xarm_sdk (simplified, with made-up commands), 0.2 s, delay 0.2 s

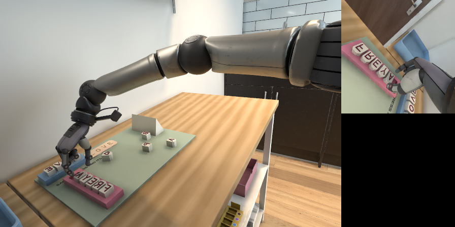R 572 -390 61, 1 -1 -100, 72 70 0, 21, tips 13 16 104, 13 63 106, 6 37 54, -8 36 48. Base. Camera 382 78 354, -13 -92 -36, -98 17 -10
arm.set_servo_cartesian([572.4, -390.4, 60.7, 180.0, 0.5, 134.2])
arm.set_gripper_position(222)
arm.move_thumb(13.0, 16.2, 104.2)
arm.move_index(13.0, 62.7, 105.6)
arm.move_middle(5.6, 37.0, 54.2)
arm.move_ring(-8.2, 35.7, 47.5)
base.move(0.0, 0.0, 0.0)

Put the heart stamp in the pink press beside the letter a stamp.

arm.set_servo_cartesian([543.0, -442.7, 69.1, 180.5, 7.6, 103.1])
arm.set_gripper_position(238)
arm.move_thumb(13.0, 15.5, 104.2)
arm.move_index(13.0, 63.3, 105.6)
arm.move_middle(5.6, 36.7, 61.6)
arm.move_ring(-8.2, 33.6, 55.1)
